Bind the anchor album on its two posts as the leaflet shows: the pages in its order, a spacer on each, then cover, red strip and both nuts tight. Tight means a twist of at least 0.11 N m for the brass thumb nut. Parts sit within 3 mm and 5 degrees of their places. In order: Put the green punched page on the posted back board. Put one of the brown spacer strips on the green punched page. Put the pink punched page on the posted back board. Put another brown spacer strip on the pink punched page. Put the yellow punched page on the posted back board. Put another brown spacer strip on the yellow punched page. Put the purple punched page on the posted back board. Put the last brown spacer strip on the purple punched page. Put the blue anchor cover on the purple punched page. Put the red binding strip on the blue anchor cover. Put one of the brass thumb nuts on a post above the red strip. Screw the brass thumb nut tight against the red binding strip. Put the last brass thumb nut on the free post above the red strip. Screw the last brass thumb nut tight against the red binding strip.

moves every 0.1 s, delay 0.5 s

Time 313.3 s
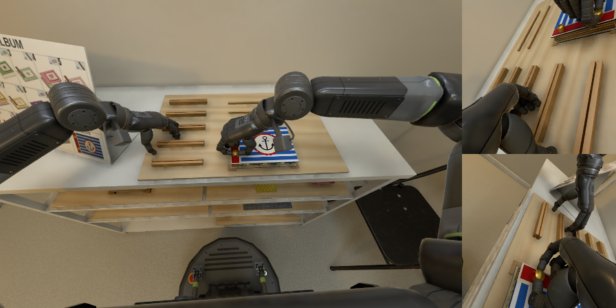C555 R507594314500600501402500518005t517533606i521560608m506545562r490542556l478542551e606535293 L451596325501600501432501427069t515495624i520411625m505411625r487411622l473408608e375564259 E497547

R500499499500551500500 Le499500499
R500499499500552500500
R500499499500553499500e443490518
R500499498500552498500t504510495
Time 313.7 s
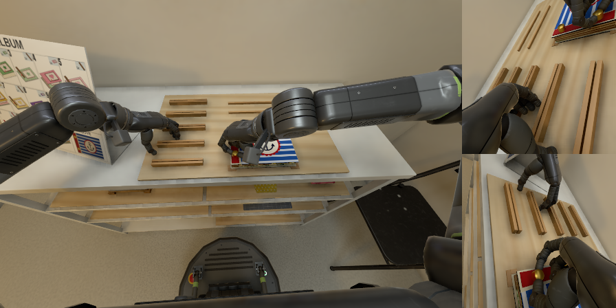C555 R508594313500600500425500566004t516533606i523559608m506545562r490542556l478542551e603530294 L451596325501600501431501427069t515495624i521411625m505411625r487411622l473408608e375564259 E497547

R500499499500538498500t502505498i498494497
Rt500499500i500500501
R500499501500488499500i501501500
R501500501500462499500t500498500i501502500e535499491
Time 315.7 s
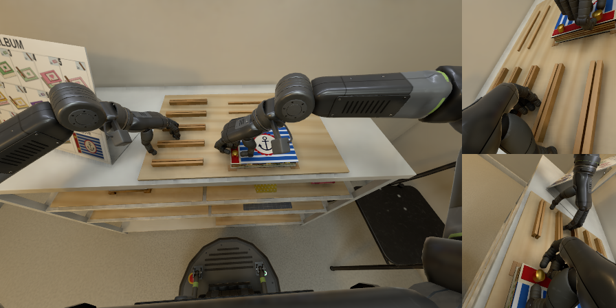C555 R507594313500600501400500509016t517525607i517568607m506544574r490540564l478539559e605535294 L451596325501600501431501427069t515495624i521411625m505411625r487411622l473408608e375563259 E497547

R499500498500441499500e448500518
R500500498500458499500
R500499499501480499500
hold
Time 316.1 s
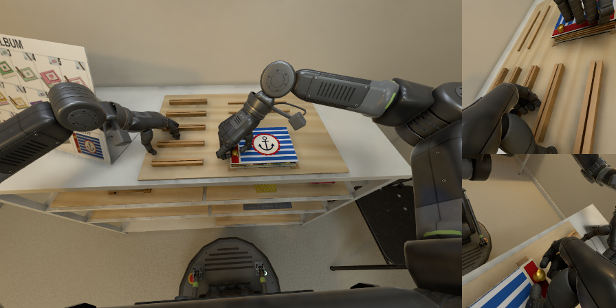C555 R506593313500600500416500445016t517525607i517568607m506544574r490540566l479539560e596547301 L451596325501600501431501427069t515495624i521411625m505411625r487411622l473408608e375563259 E497547

hold
hold
Rt500504499i500496500
R501500500t500505500i501491501
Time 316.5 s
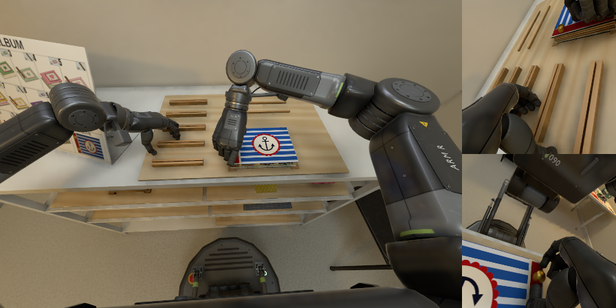C555 R505594312499600499476499403016t517525607i517568607m506544574r490540566l479539560e579548307 L451596325501600501431501427069t516495624i521411625m505411625r487411622l473408608e375563259 E497547

Ri500495500
Rt500503500i500495500
Ri500497500
R500499500t500502500
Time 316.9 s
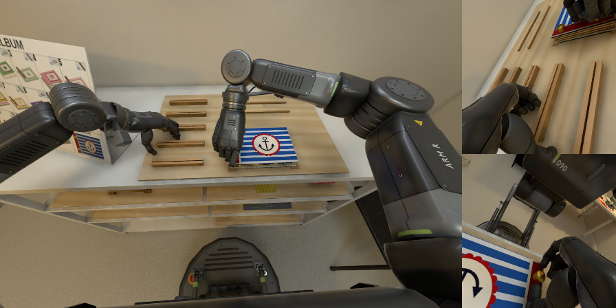C555 R505594312499600500481500402016t517525607i517568607m506544574r490540566l479539560e577548308 L451596325501600501431501427069t515495624i521411625m505411625r487411622l473408608e375563259 E497547

Rt500499499i500499499
R501499500500501500500t500504497i501494496m500500499r500500498l500500499
R501499500500508500500t501509495i502489493m500500497r500500497l500500497
R501499500500526500500t502512494i503487492
R501498501500543500500t502511495m500500497r500500497e537498489
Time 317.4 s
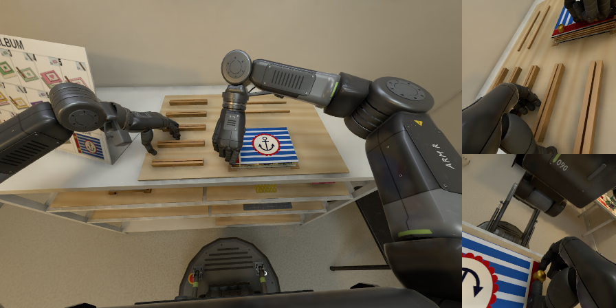C555 R505594313500600500480500402007t517531607i518561608m506544574r490540566l479539560e577548308 L451596325501600501431501427069t515495624i521411625m505411625r487411622l473408608e375563259 E497547

R502498501500550500500t501512495i503485493m500500497r500500497l501501498
R503498501500552500500m500500497l501501498e544492481
R502499501500552501500m500500497r500500497l501501498
R502499501501551501500m500500497l500500498e536484479
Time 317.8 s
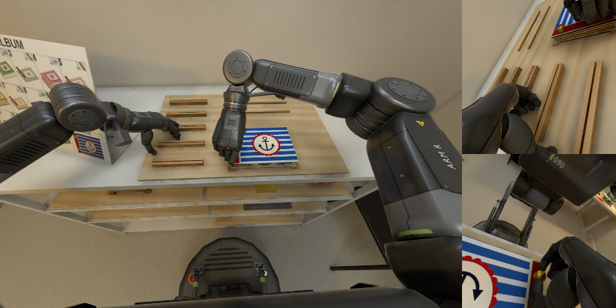C555 R505594313500600500473500404005t517532605i518560607m507544572r490540564l479539558e578548308 L451596325501600501431501427069t515495624i521411625m505411625r487411622l473408608e375563259 E497547

R502499502500548501500m500500497r500501497l500500498
R502499502500546501500e519473484
R502499502500542500500m500500497r500501498l500501498
R502499501500539500500
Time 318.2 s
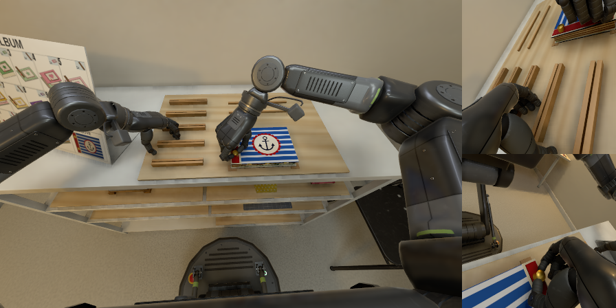C555 R506594313501600500417501444004t518533606i518560608m507544568r490540561l479540555e593547302 L451596325501600501431501427069t515495624i521411625m505411625r487411622l473408608e375563259 E497547

R502499501500538500500e499476495
R503500501501539500500t501511494i503486492m500501499r500501499l500501499
R503500501501540500500e487486504
R502500500500542500500i501487492
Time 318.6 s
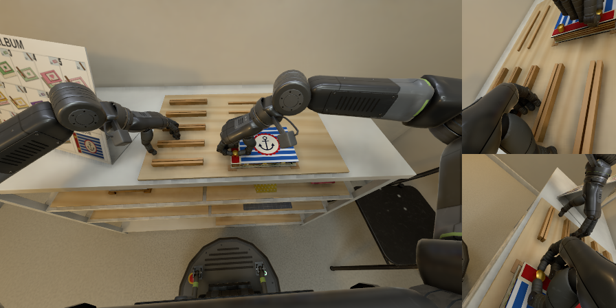C555 R507594313500600500400500507004t518533606i518560609m507544565r490541558l479540553e605539295 L451596325501600501431501427069t515495624i520411625m505411625r487411622l473408608e375563259 E497547

R501500499500547500500t501510495r499501499
R501500499500550500500e458488519
R502500500500552500500t502510495r500501499
R502499500500553499500e446488518 Le499501498
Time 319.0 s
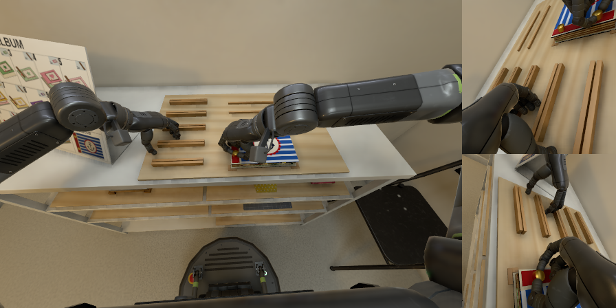C555 R508594313500600501418500557004t518533606i523559609m507544563r490541557l478542552e605530293 L451596325501600501431501427069t515495624i521411625m505411625r487411622l473408608e375563259 E497547

R502499500500552499500
R501499500500543499500t501505497i499492495
R501499500500523500500t500501500i500499500
R501500501499497500500t500499500i501501500e503498499
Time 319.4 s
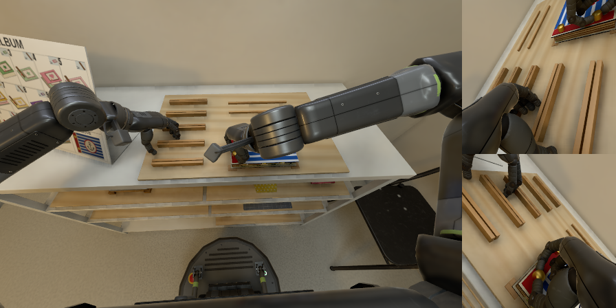C555 R508594312500600500470500596004t517533606i522560609m507545563r490542556l478542551e594527298 L451596325501600501431501427069t515495624i521411625m505411625r487411622l473408608e375563259 E497547

R502500501499469500500t500498500i501502500e530497493
R502500502499450500500t500498500i501502499
R502500502499443500500t499497501i500503500e560508481
R501500501499443500500t498493499i498508499m500499504r500499502l500499501
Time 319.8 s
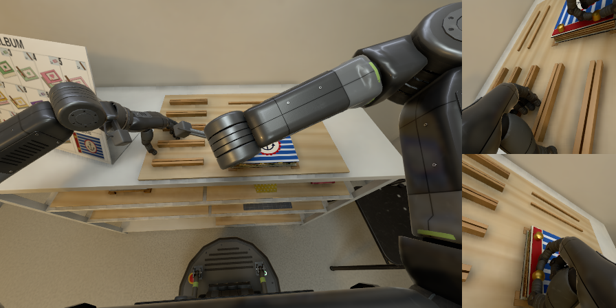C555 R508594311500600501533499594005t518533606i521560609m507545563r490543556l478542551e574524305 L451596325501600501431501427069t515495624i521411625m505411625r487411622l473408608e375563259 E497547

R500499500500446500500t498492499m500498507r500498506l501498505e547506479
R500499500500450501500t499496499i497505499m500498508r500499505l500499503e535502480
R499499500500456501500t500501500m500500506r500499503l501498505 Le500502499
R499499499500460501500i498500500m500501505r500499505l500500503
